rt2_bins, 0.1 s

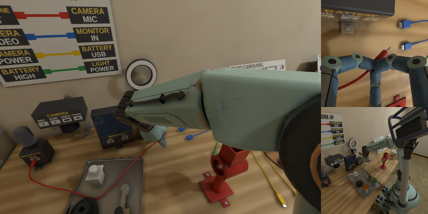R 475 52 70, 29 -43 -85, -49 -83 26, 2, tips 0 -9 133, 6 4 129, -8 6 133. Base. Camera 106 182 486, 78 -26 -56, -32 -95 0

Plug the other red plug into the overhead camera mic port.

0 127 143 137 128 130 140 255 128 128 128 128 128 128 128 128 128 128 128 128
